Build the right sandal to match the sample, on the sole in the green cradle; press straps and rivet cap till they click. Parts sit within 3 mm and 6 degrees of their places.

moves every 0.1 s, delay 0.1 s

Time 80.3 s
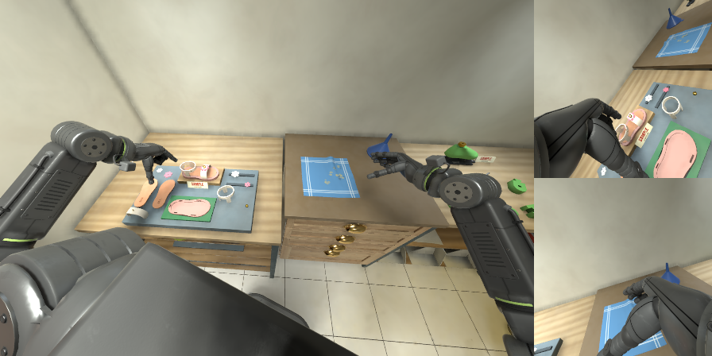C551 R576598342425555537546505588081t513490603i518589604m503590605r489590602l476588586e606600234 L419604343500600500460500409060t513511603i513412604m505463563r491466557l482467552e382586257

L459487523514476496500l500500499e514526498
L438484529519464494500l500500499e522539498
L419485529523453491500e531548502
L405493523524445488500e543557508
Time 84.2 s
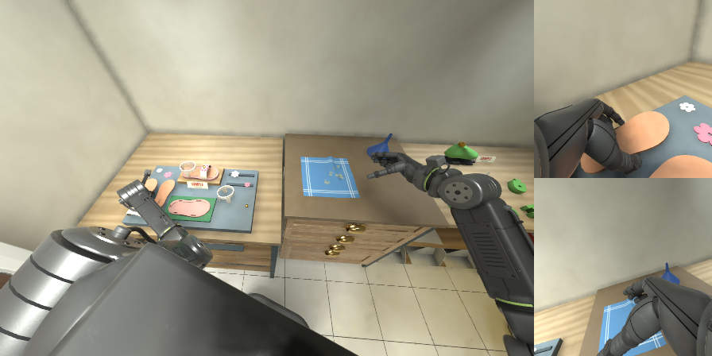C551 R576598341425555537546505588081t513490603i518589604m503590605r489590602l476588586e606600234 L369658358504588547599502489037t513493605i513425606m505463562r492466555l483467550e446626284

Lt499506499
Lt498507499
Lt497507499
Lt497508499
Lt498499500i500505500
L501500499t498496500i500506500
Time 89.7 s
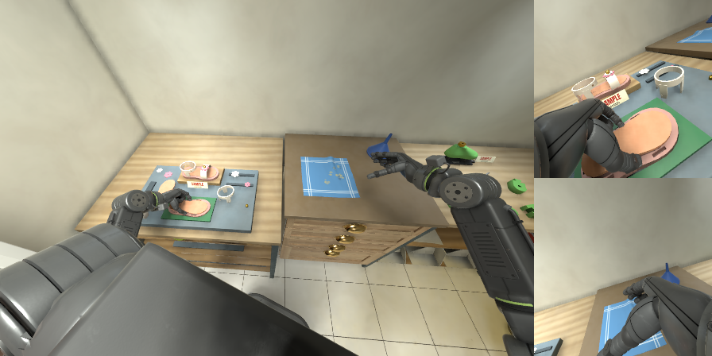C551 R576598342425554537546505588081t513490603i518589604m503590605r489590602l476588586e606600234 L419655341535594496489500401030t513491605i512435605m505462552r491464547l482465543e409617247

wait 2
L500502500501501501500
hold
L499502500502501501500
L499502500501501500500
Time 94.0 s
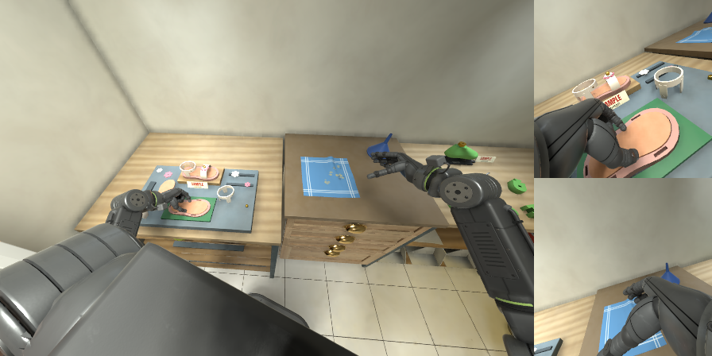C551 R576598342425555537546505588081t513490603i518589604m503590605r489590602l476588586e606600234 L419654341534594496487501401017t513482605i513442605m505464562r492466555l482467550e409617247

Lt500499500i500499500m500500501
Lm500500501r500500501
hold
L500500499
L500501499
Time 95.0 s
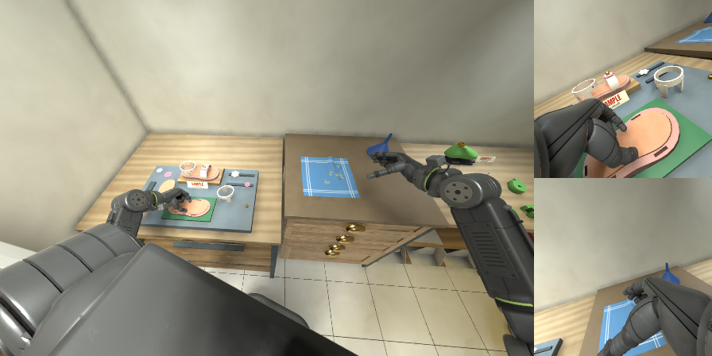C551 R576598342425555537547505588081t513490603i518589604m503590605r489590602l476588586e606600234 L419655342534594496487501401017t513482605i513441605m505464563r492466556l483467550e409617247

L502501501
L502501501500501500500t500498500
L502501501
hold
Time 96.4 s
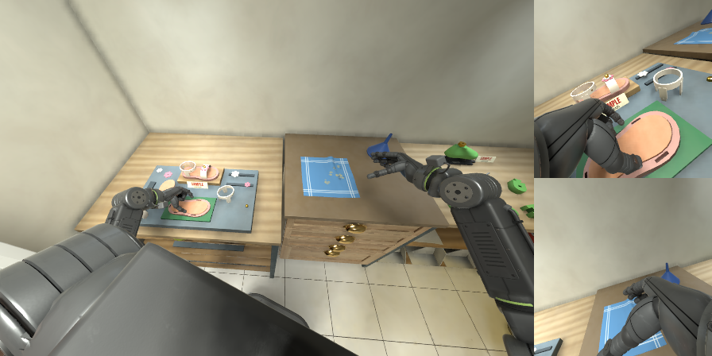C551 R576598342425555537546505588081t513490603i518589604m503590605r489590602l476588586e606600234 L420653342534594496485501401037t513495604i513426606m505464563r492466556l483467550e408616248

L500497499
hold
hold
L500498499
L500494499500499500500t500506500i500494500
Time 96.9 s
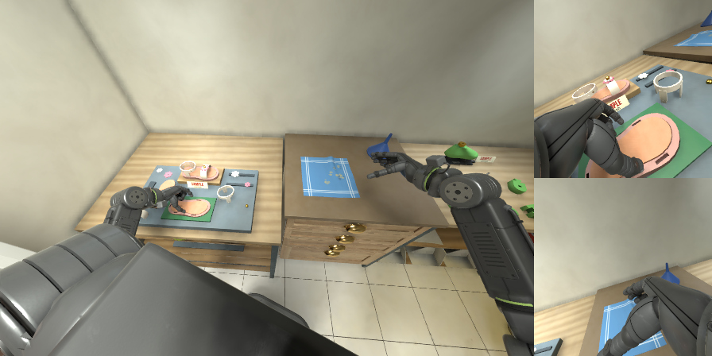C551 R576598342425555537547505588081t513490603i518589604m503590605r489590602l476588586e606600234 L420652342534594496485501401039t513496604i513425605m505464563r492466556l483467550e408616248

L500488499500497500500t500511500i500489499
L499484499500490500500t500514499i500487498
L497482498501483499500
L491484496501478499500
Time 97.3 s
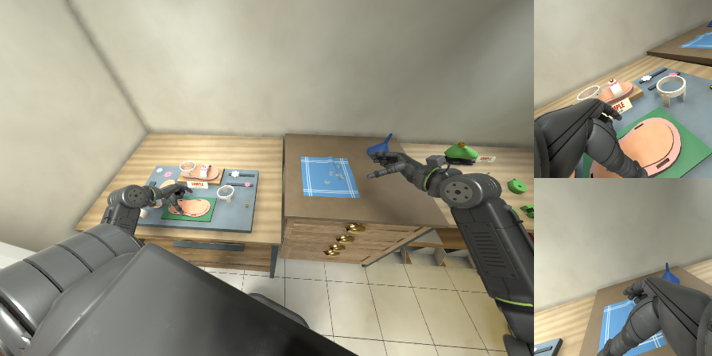C551 R576598342425555537546505588081t513490603i518589604m503590605r489590602l476588586e606600234 L420647342535594499495501400059t513510604i513412604m505464563r492466556l483467550e409617246

L485487494502477499500
L476492493501477499500
L469495492501476499500
L467498492501476498500
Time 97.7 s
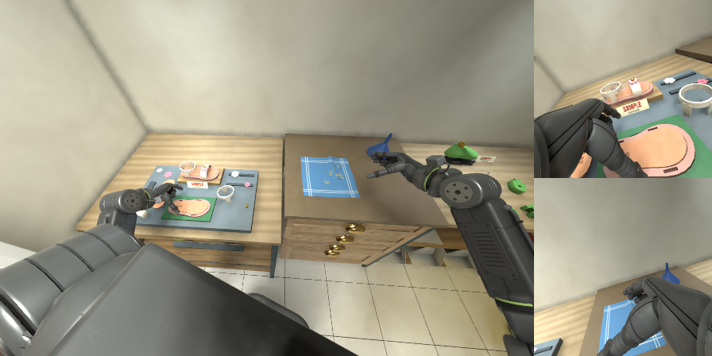C551 R576598342425555537546505588081t513490603i518589604m503590605r489590602l476588586e606600234 L412644341535593510522502403061t513511603i513411604m505464563r492466556l483467550e414618241

L468499492502476499500
L470500492502476499500e509502490
L470500492501476499500e504499490
L470499492501476499500e498496490
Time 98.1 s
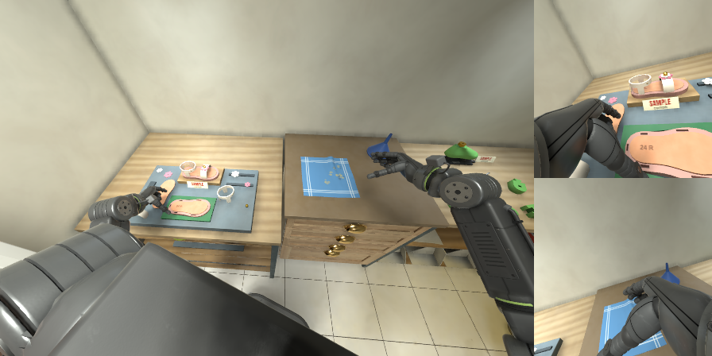C551 R576598342425555537546505588081t513490603i518589604m503590605r489590602l476588586e606600234 L402644339532592522549503413061t513511603i513411604m505464563r492466556l483467550e417619238

L470499492501476499500e499497492
L471500492501476499500e498496493
L471500492501476499500e500498496
L471500492501477499500e498497497
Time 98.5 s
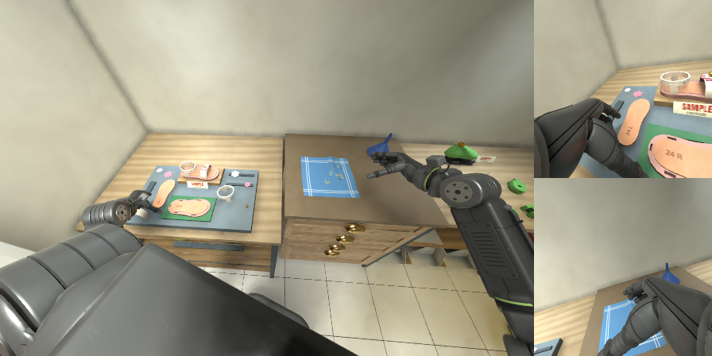C551 R576598342425555537546505588081t513490603i518589604m503590605r489590602l476588586e606600234 L391644337526592531572503430061t513511603i513411604m505464563r492466556l483467550e417618235

L470500492501477499500e500501500
L467499492501476499500e504504505
L465500492501476499500e508508510
L468501492501476499500e509508511
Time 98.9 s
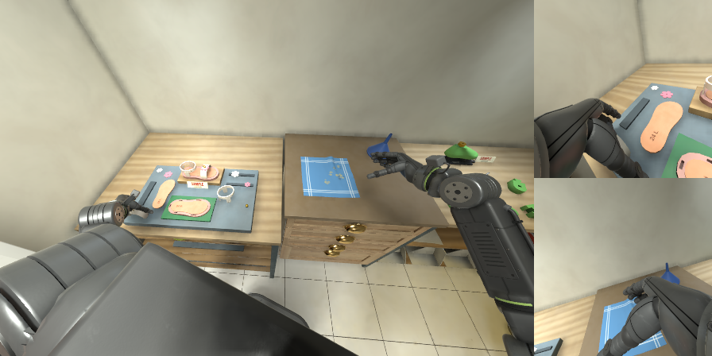C551 R576598342425555537546505588081t513490603i518589604m503590605r489590602l476588586e606600234 L380644335518591538588502453061t513511603i513411604m505464563r492466556l483467550e418619236

L474504493501476499500e503505509
L484507496501478500500e500502506
L492509498501482500500e499501504
L498510499501488500500e501501503
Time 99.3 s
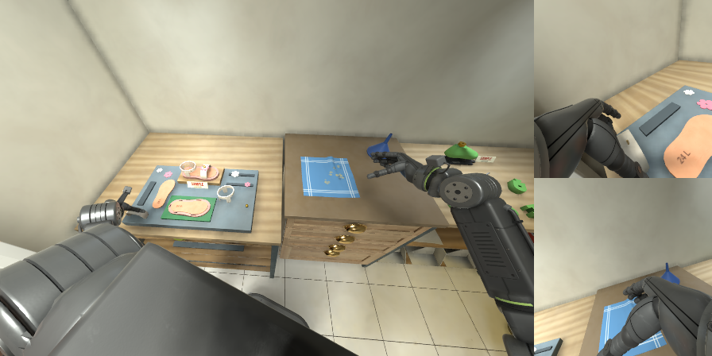C551 R576598342425555537547505588081t513490603i518589604m503590605r489590602l476588586e606600234 L373646333508590543597502478061t513511603i513411604m505464563r492466556l483467550e418620239

L500508499
L500505499
hold
hold
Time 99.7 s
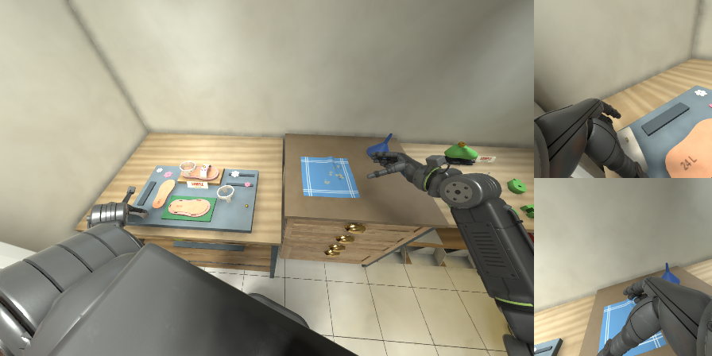C551 R576598342425555537546505588081t513490603i518589604m503590605r489590602l476588586e606600234 L373648333506590543598502483061t513511603i513411604m505464563r492466556l483467550e419620239

hold
L500504499
L500509498
L500514498e501500499
L500516498e498499498
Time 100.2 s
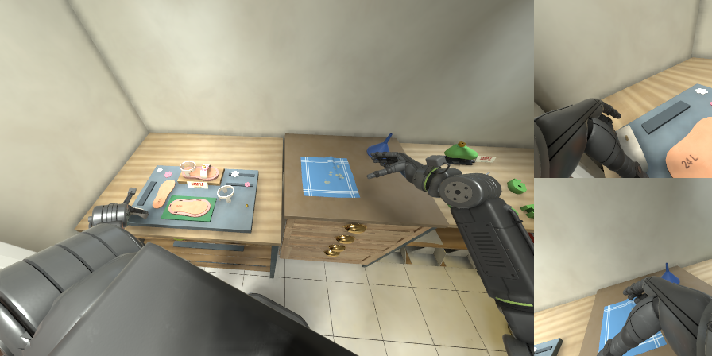C551 R576598342425555537547505588081t513490603i518589604m503590605r489590602l476588586e606600234 L373651333506590543598502483061t513511603i513411604m505464563r492466556l483467550e419621239

L499514498e495497497
L499511499e494496498
L499507499e495497499
L500505499e498498500
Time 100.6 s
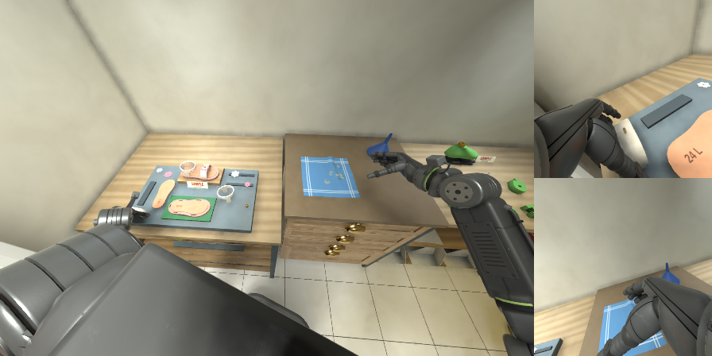C551 R576598342425555537546505588081t513490603i518589604m503590605r489590602l476588586e606600234 L372655333506590543598502483061t513511603i513411604m505464563r492466556l483467550e418620238

Le499500500
hold
hold
hold
Lt500497501i500508502
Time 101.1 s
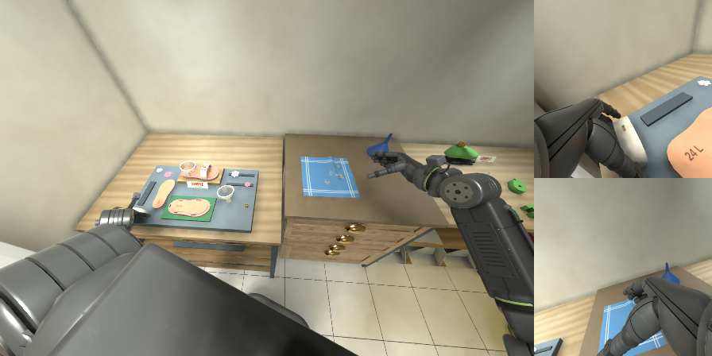C551 R576598342425555537546505588081t513490603i518589604m503590605r489590602l476588586e606600234 L372656333506590543598502483061t513511603i513411604m505464563r492466556l483467550e417619237

Lt500495502i500510502
Li500509501
Lt500496501i500506500
Lt500495500i500504500
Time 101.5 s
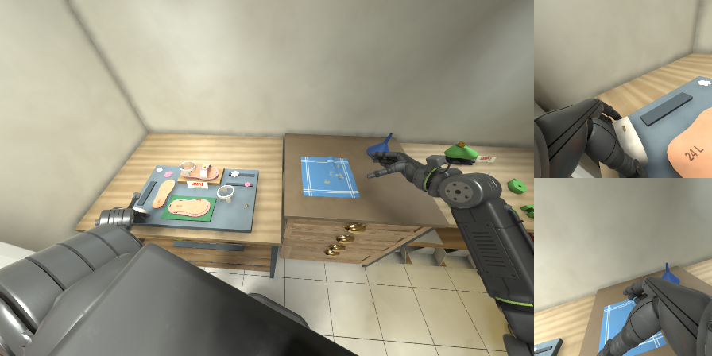C551 R576598342425555537546505588081t513490603i518589604m503590605r489590602l476588586e606600234 L372656333506590543598502483051t513506605i513422605m505464563r492466556l483467550e417619237

Lt500495500i500505500
Li500505500
Lt500497501m500500499
Lt500489502i500511500m500500498r500500498l500500498
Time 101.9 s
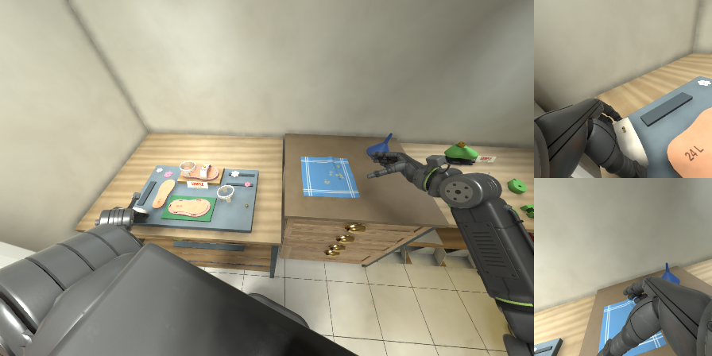C551 R576598342425555537546505588081t513490603i518589604m503590605r489590602l476588586e606600234 L372656333506590543598502483047t513504604i513424605m505464563r492466556l483467550e417619237

Lt500481502i501517500m500500497
Lt500480502i501518500m500500497r500500497l500500498
Lt501479501i502519499m500500497l500500498
Lm500500497r500500498
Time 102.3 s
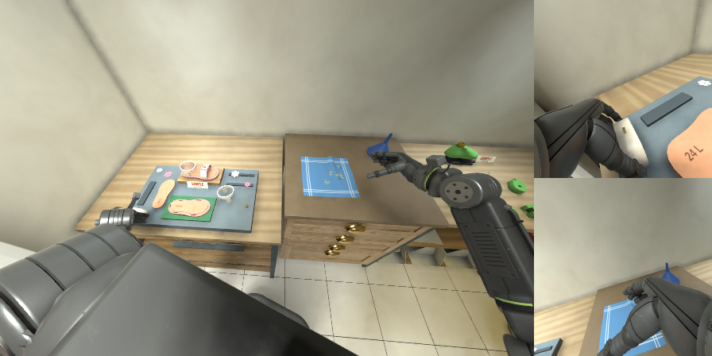C551 R576598342425555537546505588081t513490603i518589604m503590605r489590602l476588586e606600234 L372656333506590543598502483045t513502605i513425606m505464559r492466552l482467548e417619238

Li501520499r500500498l501500498
Lm500500497r500500498
hold
Lm500500497r500500498l500500498
L500497499
L500493499500501500500
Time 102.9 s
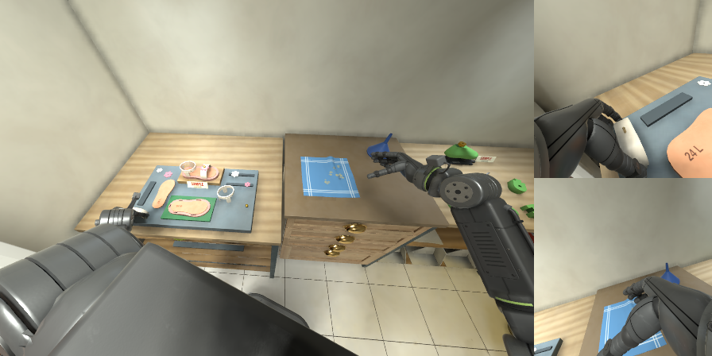C551 R576598342425555537546505588081t513490603i518589604m503590605r489590602l476588586e606600234 L372655333506590543598502483045t513502605i513425606m505464554r492466550l482467545e417619237

L500485499500506500500t500481500m500499499r500499498l500499499
L502479500500513500500
L509480501500519500500
L518484502500523500500
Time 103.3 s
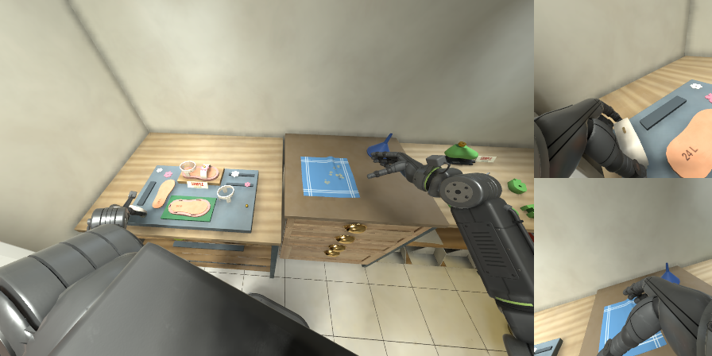C551 R576598342425554537546505588081t513490603i518589604m503590605r489590602l476588586e606600234 L373650333511590542596502471046t512502605i512426606m505463553r492466548l482466544e413616235

L529490504500524500500
L537494505500525500500t501480501r499499499l500499499
L541497506500525499500e484483492
L540498506500525499500e481481494
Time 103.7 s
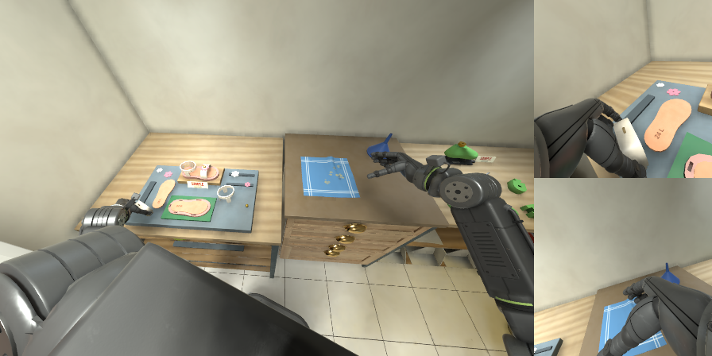C551 R576598342425555537546505588081t513490603i518589604m503590605r489590602l476588586e606600234 L385647335522590537584502445046t512502605i512426606m505463553r491465547l482465543e407610231

L538499505500524499500e480481497
L537499505500524499500
L537499505500525499500
L536499506500525499500
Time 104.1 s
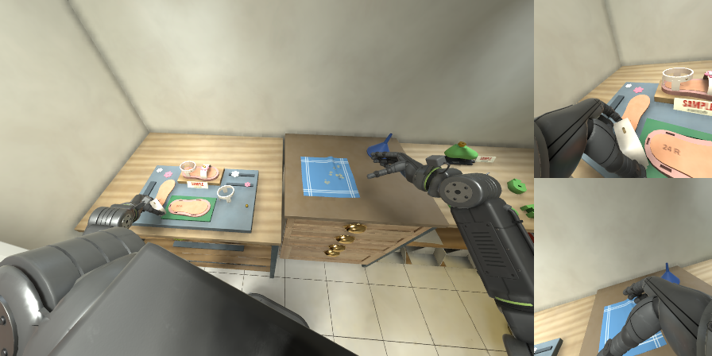C551 R576598342425555537547505588081t513490603i518589604m503590605r489590602l476588586e606600234 L398647337532590529565502424046t512502605i512426606m505463553r491465547l482465543e401604230

L535499506500525499500
L535499505501525499500
L535499505501525499500
L535499505500525499500
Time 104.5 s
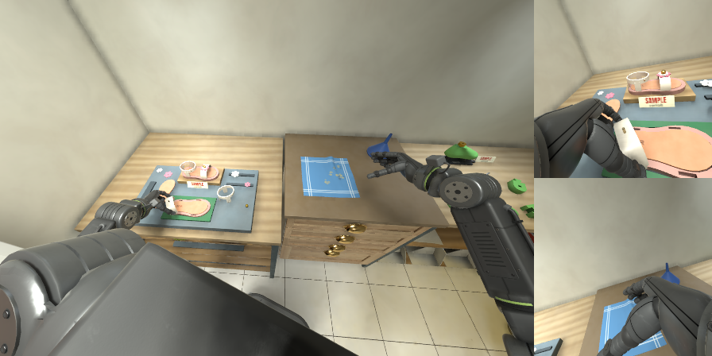C551 R576598342425555537546505588081t513490603i518589604m503590605r489590602l476588586e606600234 L410647339539590519540502408046t512502605i512426606m505463553r491465547l482465543e393597235

L538499506500524499500
L540500507500524500500
L534503506500524500500e485487531
L525505504500524500500e489491528
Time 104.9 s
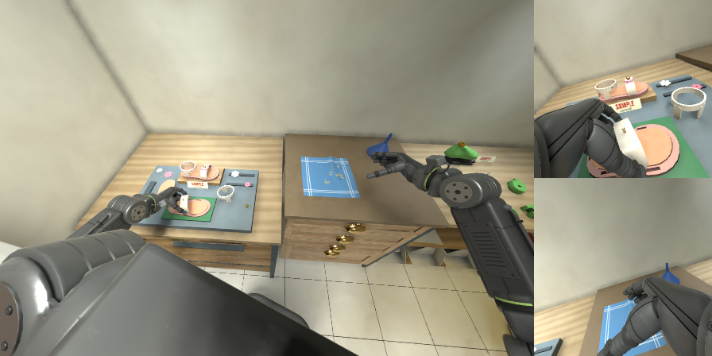C551 R576598342425555537547505588081t513490603i518589604m503590605r489590602l476588586e606600234 L423647341543590507513502401046t512502605i512426606m505463553r491465547l482465543e386592244

L513508502500519499500e495498520
L506509501500513499500e500503512
L502508500e502504506
L501505499e502503503
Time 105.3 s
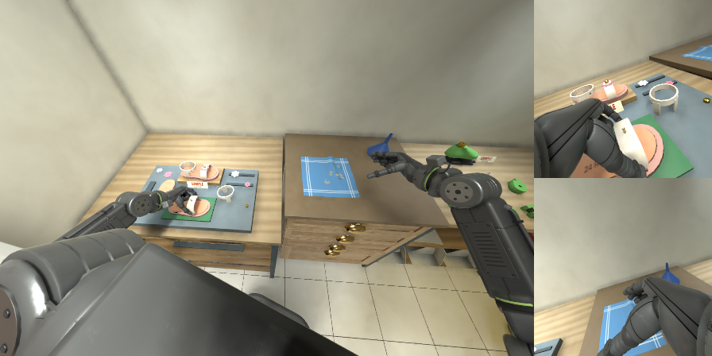C551 R576598342425555537547505588081t513490603i518589604m503590605r489590602l476588586e606600234 L427651341544590499494501400046t512502605i512426606m505463553r491465547l482465543e385591249

hold
L500501499
hold
hold
L500499499
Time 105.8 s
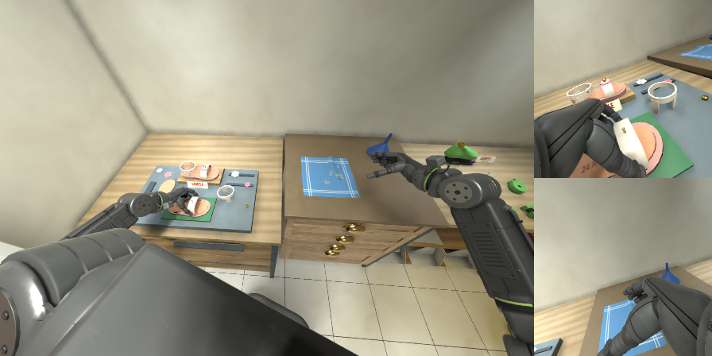C551 R576598342425555537546505588081t513490603i518589604m503590605r489590602l476588586e606600234 L427652341544590498494501400046t512502605i512426606m505463553r491465547l482465543e386592250

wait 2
L500501499502500500500
L500503499
L500505499
L500505500
L500504500
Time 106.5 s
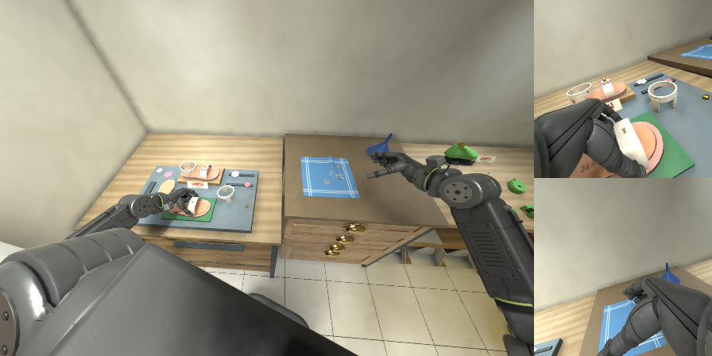C551 R576598342425555537546505588081t513490603i518589604m503590605r489590602l476588586e606600234 L427653341544590500494503400046t512502605i512426606m505463553r491465547l482465543e386593249

hold
L500501499
hold
hold
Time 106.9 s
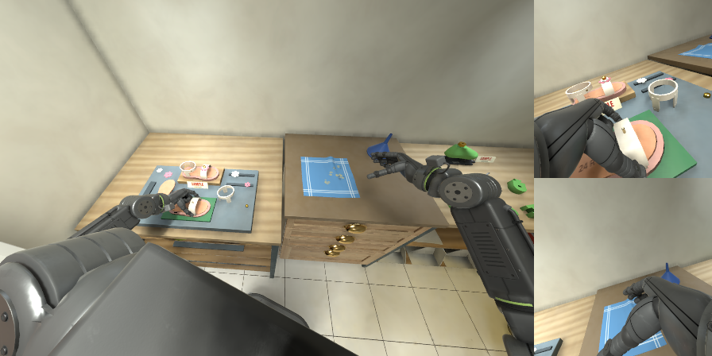C551 R576598342425555537547505588081t513490603i518589604m503590605r489590602l476588586e606600234 L427654341544590500494503400046t512502605i512426606m505463553r491465547l482465543e386593250

hold
Lt502474500i502524497r500499500
L500502498t503460496i504537492
L500505498t504453493i505543488
L500507499t503452492i504543487
L500508499
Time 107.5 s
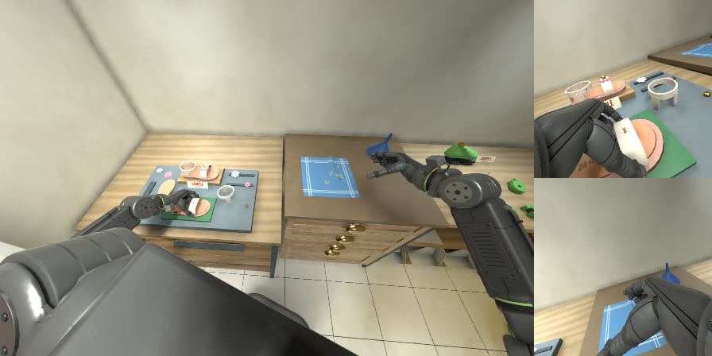C551 R576598342425555537546505588081t513490603i518589604m503590605r489590602l476588586e606600234 L427655341544590500494503400045t513502605i511426605m505463553r491464547l482465543e386593250

L500508499500500500500
hold
hold
hold
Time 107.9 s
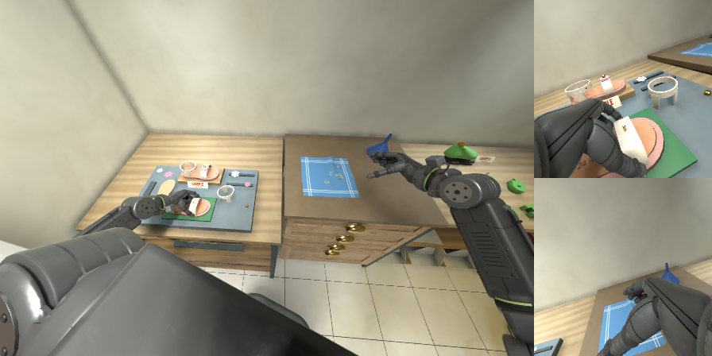C551 R576598342425554537547505588081t513490603i518589604m503590605r489590602l476588586e606600235 L427655342544590500494503400045t514501605i515425605m505463553r491464547l482465543e386594251

L501499500t501464497i501535493
L501499499t500488501i500512500
L501498499t500501500i500499500
L501498499t500501500
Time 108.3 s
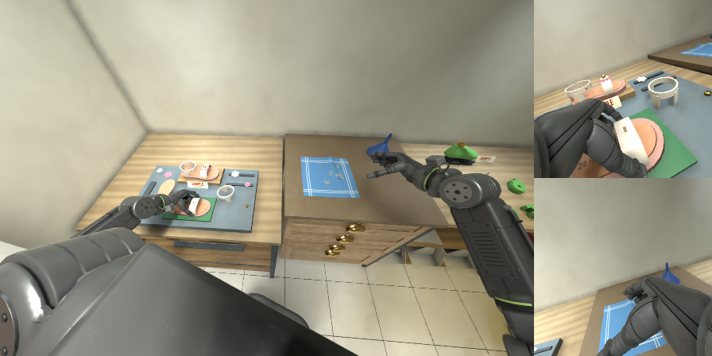C551 R576598342425555537546505588081t513490603i518589604m503590605r489590602l476588586e606600234 L427655341544590500494503400047t514503605i515425605m505463553r491464547l482465543e386593250

L500492498t500501500i500498500
L500485498t501501500i501498500
L501472499501499500500t500505499i500493500m500500501r500501501l500501501
L506463501500497499500t499506499i499488499m500501505r500500503l500500502
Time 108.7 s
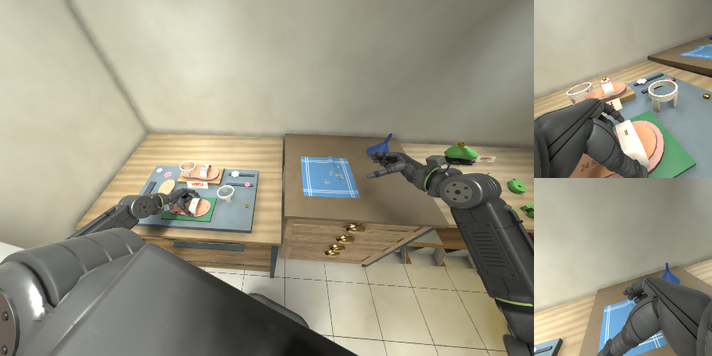C551 R576598342425555537546505588081t513490603i518589604m503590605r489590602l476588586e606600234 L427651341544590500494503400051t514505604i515421605m505463553r491464547l482465543e386592249

L518464506500491499500m500501506r500501503l500501503
L532472512499485498500i498495499m500501506r500503504l501501505
L544483517500481498500m500500505r500501505
L550489520500479498500i499500500
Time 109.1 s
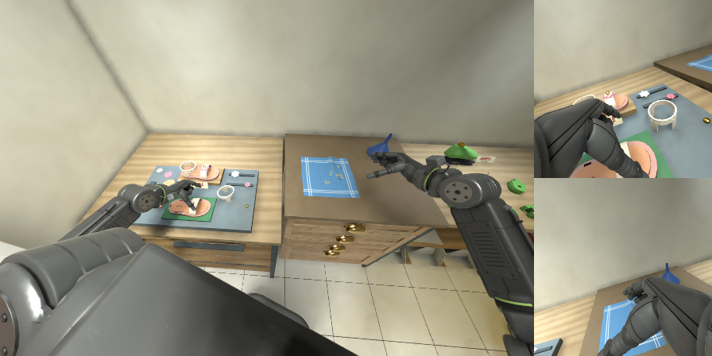C551 R576598342425555537547505588081t513490603i518589604m503590605r489590602l476588586e606600234 L436641345545589506508502400060t513510603i513411604m505464560r491467552l482467548e390598249

L553493522500479498500r500499503l500501502
L551496521500480498500r500500502l500500501
L540501516501482499500l500500501
L525508509501485499500
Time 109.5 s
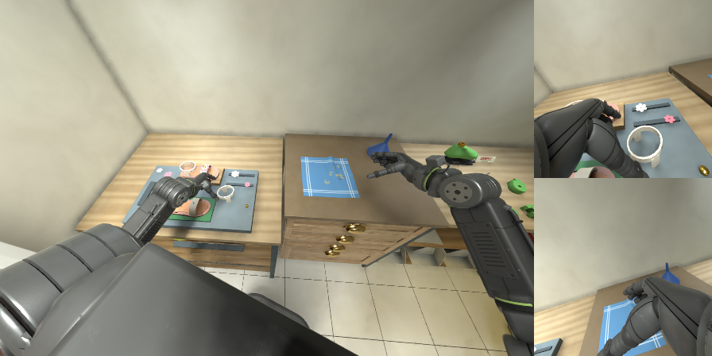C551 R576598342425555537547505588081t513490603i518589604m503590605r489590602l476588586e606600234 L452640352544588516532501405060t513510603i513411604m505464562r492466555l482467550e405615256

L512510503
L504509500500495499500
L500505499500499500500
hold
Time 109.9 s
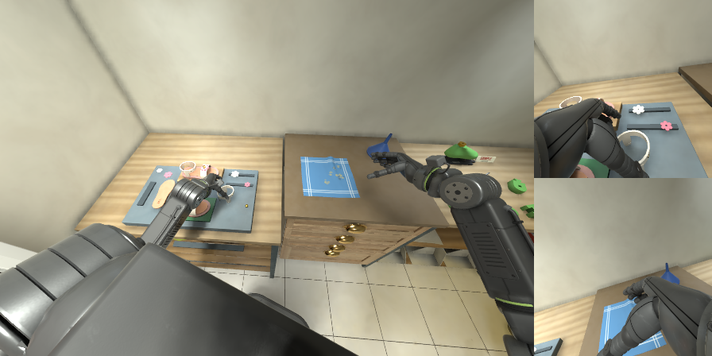C551 R576598342425555537547505588081t513490603i518589604m503590605r489590602l476588586e606600234 L455642354543588520540501408060t513510603i513411604m505464562r492466555l482467550e412620256

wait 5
L499499499
hold
hold
hold
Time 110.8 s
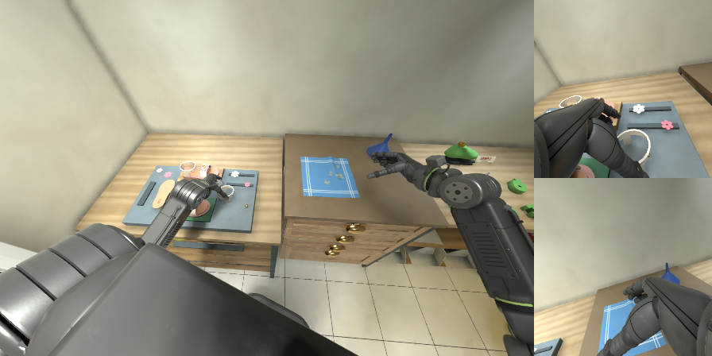C551 R576598342425555537546505588081t513490603i518589604m503590605r489590602l476588586e606600234 L455643354543588520540502408060t513510603i513411604m505464562r492466555l482467550e412619256

L500504499500499500500t500498501i500503501
L500508499t500488503i500512503m500500499r500500499l500500499
L500512500t500497501i500503501m500500501r500501500l500501500
L500513500500499500500t500501500i500499500r500500501
L500512500m500500501r500500501
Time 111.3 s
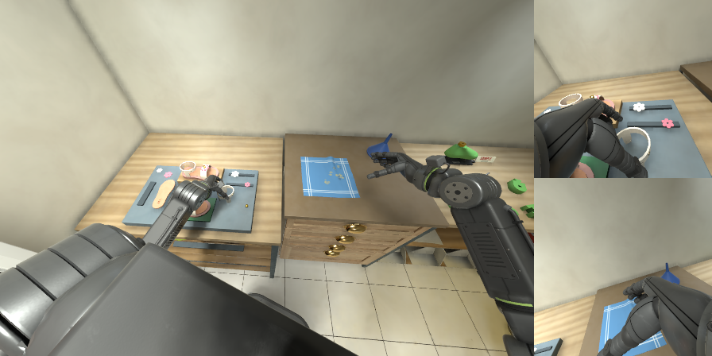C551 R576598342425555537546505588081t513490603i518589604m503590605r489590602l476588586e606600234 L455645354543588520540502409051t513504605i513418606m505464562r492467555l482467550e413620255

L500509499t500503499
L500506499
L500504499
hold
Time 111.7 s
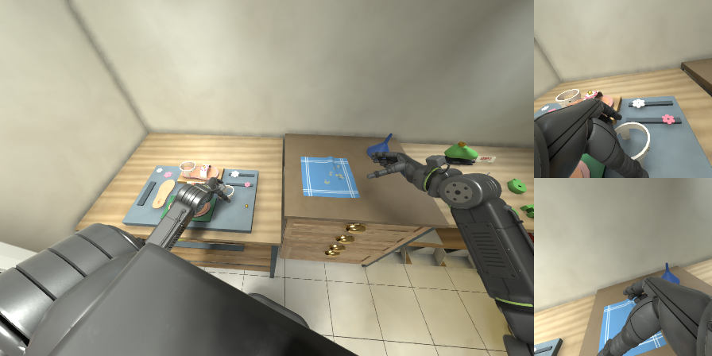C551 R576598342425555537546505588081t513490603i518589604m503590605r489590602l476588586e606600234 L455649354543588521541502409056t513508604i513414605m505464563r492466556l482468550e414621255

hold
hold
Lt500495500i500503500
Lt500493500i500505500
Lt500493500i500504500
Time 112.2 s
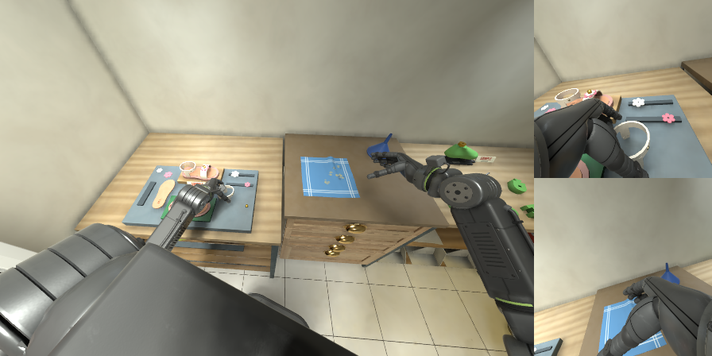C551 R576598342425555537546505588081t513490603i518589604m503590605r489590602l476588586e606600234 L455649354542588521541502409053t513506604i513417606m505464563r492466556l482468550e414621255

Lt500494500i500500499
Lt500493500i500498498
Lt500493500
Lt500494500i500493498
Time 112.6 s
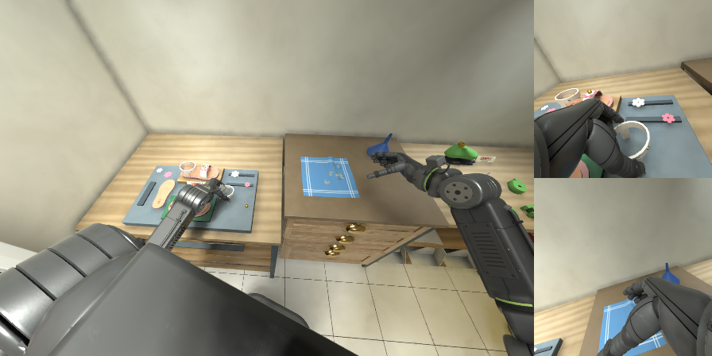C551 R576598342425555537546505588081t513490603i518589604m503590605r489590602l476588586e606600234 L455649354542588521541502409042t513497604i513421607m505464563r492466556l482468550e414621255

Lt500494500
hold
Lt500496500
Lt500497500
